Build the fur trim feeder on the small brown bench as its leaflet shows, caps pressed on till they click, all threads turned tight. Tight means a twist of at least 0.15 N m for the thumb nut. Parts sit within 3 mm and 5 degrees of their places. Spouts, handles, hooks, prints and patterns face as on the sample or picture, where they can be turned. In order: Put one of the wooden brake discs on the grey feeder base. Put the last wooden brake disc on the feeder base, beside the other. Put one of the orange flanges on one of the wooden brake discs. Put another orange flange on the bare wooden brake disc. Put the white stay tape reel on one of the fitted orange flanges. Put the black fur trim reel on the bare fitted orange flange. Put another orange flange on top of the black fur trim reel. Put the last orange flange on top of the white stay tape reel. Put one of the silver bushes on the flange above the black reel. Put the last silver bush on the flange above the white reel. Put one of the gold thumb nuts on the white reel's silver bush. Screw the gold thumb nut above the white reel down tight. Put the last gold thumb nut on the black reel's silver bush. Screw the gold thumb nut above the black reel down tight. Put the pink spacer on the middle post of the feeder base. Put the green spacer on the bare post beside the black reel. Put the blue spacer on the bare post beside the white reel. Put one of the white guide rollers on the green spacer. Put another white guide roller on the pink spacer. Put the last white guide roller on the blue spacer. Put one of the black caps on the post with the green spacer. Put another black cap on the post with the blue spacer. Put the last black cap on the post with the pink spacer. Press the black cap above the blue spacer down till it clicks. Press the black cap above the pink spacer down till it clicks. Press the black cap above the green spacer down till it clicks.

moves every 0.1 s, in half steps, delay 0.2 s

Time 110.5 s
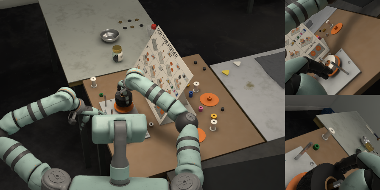C543 R479835611500600501456499590071t512499605i518583606m503582606e544808543 L450823554500600500409500459081t513511603i518411604m504411606e364797516

R503504496
R501504497
R501504497
R503504496
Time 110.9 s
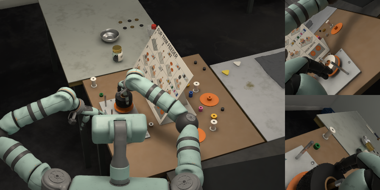C543 R479836611500600501456499590071t513499605i518583606m503582606e544809543 L450823554500600500409500459081t513511603i518411604m504411606e364797516

R503504496
R501506497
R502506499
hold
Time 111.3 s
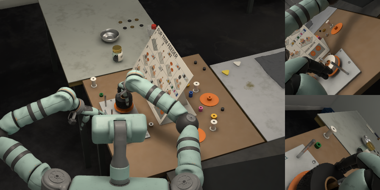C543 R479837611500600501456499590071t513499605i518583606m503582605e545810543 L450823554500600500409500459081t513511603i518411604m504411606e364797516

hold
R501496497
R501488497t500518501i499488502m501496501
R501482497e493486499
